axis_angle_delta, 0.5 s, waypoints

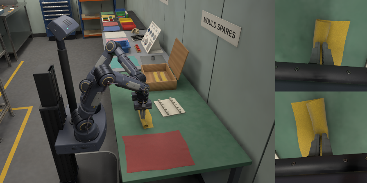R 431 -95 38, 1 0 -100, -100 -5 -1, 4. L 425 21 35, 0 0 -100, 100 5 0, 5. Base. Camera 292 -1295 948, 8 86 -51, 99 -10 -2

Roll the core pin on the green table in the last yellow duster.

right position: 2.0 0.0 -0.4; rotation: 0.28 0.96 -0.06 0.4; gripper: 0.7
left position: 2.0 0.0 -0.4; rotation: 0.55 0.80 0.25 0.4; gripper: 0.7
base: 0.0 0.0 0.0
